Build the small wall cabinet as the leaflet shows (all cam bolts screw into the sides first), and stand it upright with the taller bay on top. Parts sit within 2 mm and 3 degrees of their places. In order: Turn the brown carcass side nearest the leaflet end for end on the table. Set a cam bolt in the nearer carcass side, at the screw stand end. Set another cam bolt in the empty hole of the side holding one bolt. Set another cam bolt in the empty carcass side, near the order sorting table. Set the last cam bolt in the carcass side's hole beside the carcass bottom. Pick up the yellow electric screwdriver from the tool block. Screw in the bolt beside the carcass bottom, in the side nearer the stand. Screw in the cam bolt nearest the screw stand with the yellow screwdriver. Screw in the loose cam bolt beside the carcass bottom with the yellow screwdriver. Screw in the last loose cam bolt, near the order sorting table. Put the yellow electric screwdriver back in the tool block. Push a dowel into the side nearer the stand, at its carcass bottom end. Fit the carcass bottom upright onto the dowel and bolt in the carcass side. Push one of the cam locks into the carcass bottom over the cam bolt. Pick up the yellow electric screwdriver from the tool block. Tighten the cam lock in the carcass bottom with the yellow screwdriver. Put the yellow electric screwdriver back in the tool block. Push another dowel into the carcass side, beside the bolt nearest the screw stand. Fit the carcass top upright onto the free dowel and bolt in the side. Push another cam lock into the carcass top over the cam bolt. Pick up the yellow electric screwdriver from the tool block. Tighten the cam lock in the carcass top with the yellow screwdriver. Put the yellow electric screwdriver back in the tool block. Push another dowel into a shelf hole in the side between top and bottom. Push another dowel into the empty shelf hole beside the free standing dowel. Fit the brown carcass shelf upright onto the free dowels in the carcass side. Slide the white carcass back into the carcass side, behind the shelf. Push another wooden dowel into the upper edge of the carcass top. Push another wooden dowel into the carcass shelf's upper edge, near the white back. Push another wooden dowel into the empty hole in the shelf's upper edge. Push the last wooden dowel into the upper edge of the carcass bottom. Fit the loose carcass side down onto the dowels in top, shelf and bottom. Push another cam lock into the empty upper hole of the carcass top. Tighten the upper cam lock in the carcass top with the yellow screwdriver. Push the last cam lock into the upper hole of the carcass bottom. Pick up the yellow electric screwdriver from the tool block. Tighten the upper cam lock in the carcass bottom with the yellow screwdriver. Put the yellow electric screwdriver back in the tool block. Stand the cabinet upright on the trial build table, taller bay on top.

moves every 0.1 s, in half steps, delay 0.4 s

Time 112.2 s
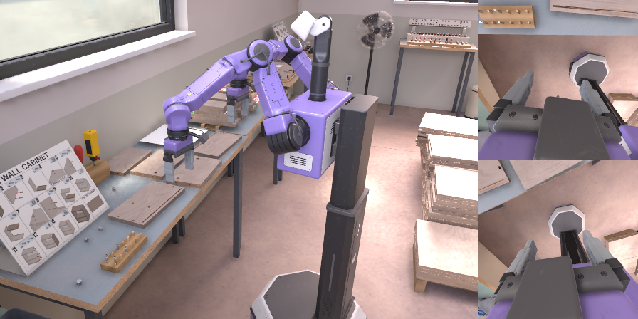C525 R502641657500600500549500587094e557584720 L455658563500600500549500587094e517568607

hold
R500496500 L500496500
R500484500e500484500 L500484500e500484500
R500468500e500468500 L500468500e500468500
R502450499e500452500 L500450500e502452499
R502440499e502446499 L502438499e504448499
R500438500e504444499 L502436499e506446500
R500442500e502446499 L500442500e502448499
R500448500e500448500 L500450500e500448500
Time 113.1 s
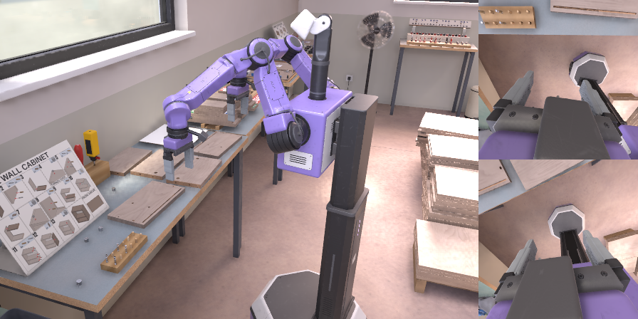C525 R501639657500600500549500587094e557581720 L454656563500600500549500587094e517566607

R500450500e500450500 L500450500e498448501
R500450500e500448500 L500450500e500448500
R500450500e500450500 L500450500e500448500
R501450502e500450500 L500450500e500450500
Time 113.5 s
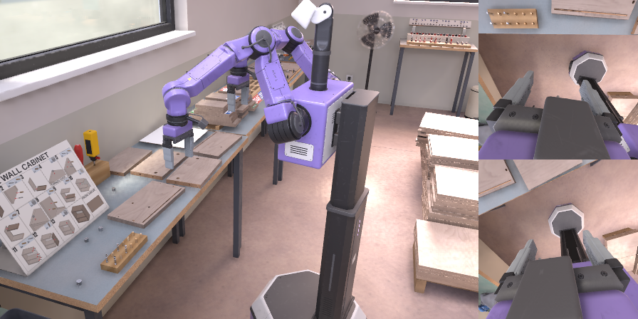C525 R502628657500600500549500587094e557572720 L455645563500600500549500587094e518557607

R501454502e499452503 L500454500e498450501
R500464500e497454503 L500464500e494452502
R500480500 L501480502
R500492500
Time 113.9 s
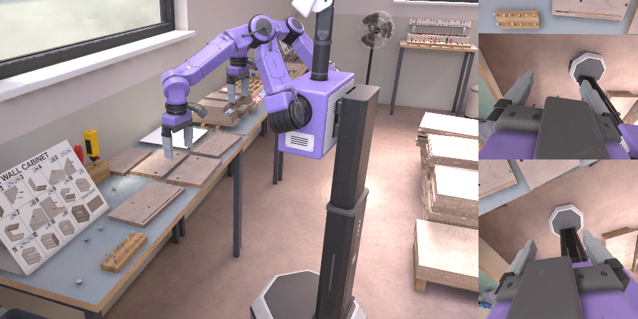C525 R502620657500600500549500587094e557563720 L454636563500600500549500587094e518548607

L500498500
hold
hold
hold
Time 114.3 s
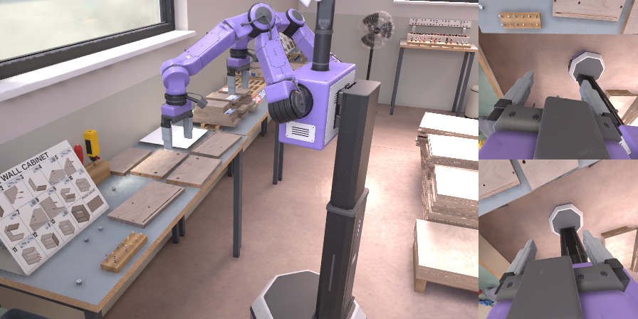C525 R502613657500600500549500587094e557555720 L455629563500600500549500587094e517540607

R497498503509502516460 L483500480509502516460
R491498505520506531460 L466500460518506532460
R489498506530508547460 L451498438530508547460e494474408
R490494503534508554465 L446496427534508554463e484484404
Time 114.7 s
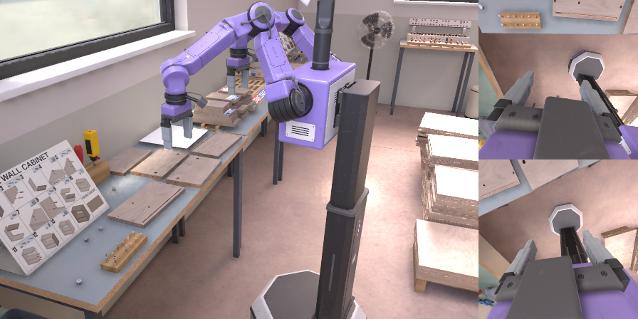C525 R502613657500600500549500587094e557555720 L455629563500600500549500587094e517540607

R490494503530508549500 L449494430531508551500e479494414
R489494506525506538500 L458494446523506541500e483498428
R492498507514504523500 L474496470512504526500e490500455
hold
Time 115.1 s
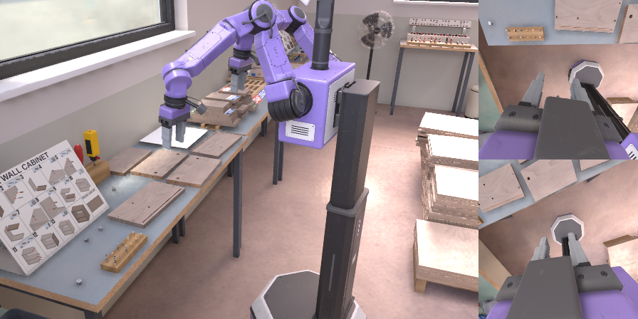C525 R500613658485598509551500586034e560551719 L450629558486599509551499586049e517537598

hold
hold
R502498499 L500498500
hold
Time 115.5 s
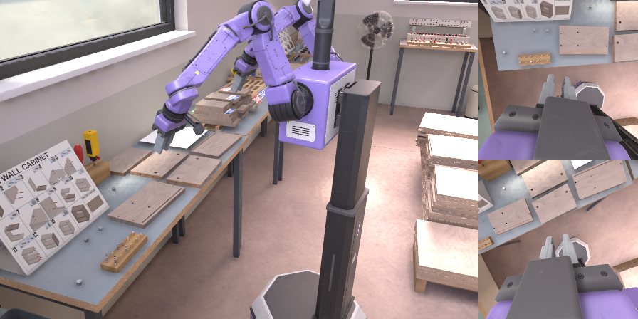C525 R499612658462589525555500584019e564546714 L442629547462589525555500584018e514536585

hold
hold
L500498500
hold
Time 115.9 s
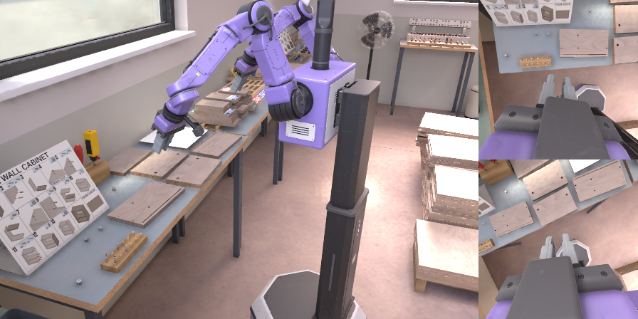C525 R499612659461588526555500584019e565545714 L442628547461588526555500583018e514536584

hold
hold
B501500500
B508500500
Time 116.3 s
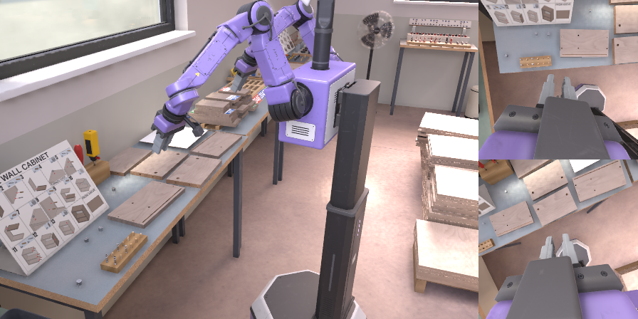C525 R499612659461588526555500584019e565545714 L442628547461588525555500583018e514536584

B520500499
B535500499
B548500499
B558500499
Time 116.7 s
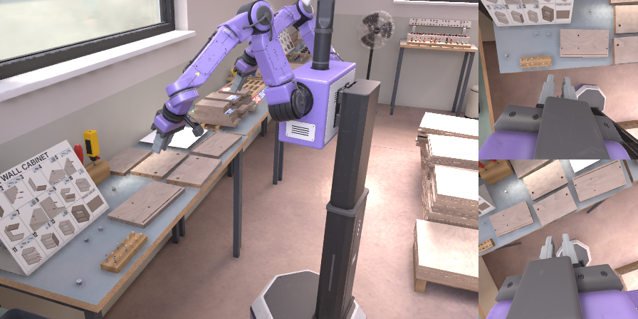C525 R499612659461588526555500584019e565545714 L442628547461588526555500583018e514536584

R491502505 B563500498
B563500498
L502498499 B559500498
B552500498
